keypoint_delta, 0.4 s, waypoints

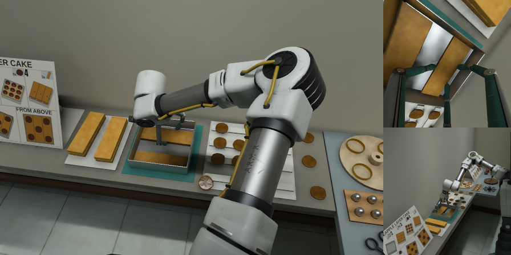R -101 779 632, 5 96 28, 15 -28 95, 64, tips 0 -41 199, 32 19 199, -32 19 199. Base. Camera 1610, -1 77 64, 100 2 0

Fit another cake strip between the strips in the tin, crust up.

R502503513501498504499501495t500504500i500500500m500500500 B500500500
